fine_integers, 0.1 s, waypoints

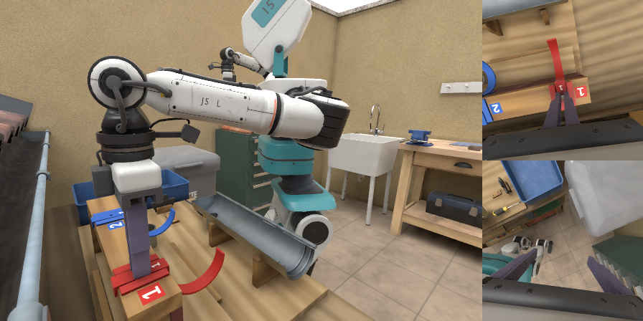R 261 -355 422, 0 0 -100, 0 -100 0, 128. L 424 611 199, 0 0 -100, -50 87 0, 8. Base. Camera 302 930 438, -9 -97 -24, -100 9 1
26077,-35470,42197,-31413,9,-8,12800,42371,61097,19950,-8093,30348,16,833,0,0,0

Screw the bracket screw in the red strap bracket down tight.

26170,-35459,42183,-31413,9,-7,12800,42434,61087,19937,-237,31405,13,837,1,0,8
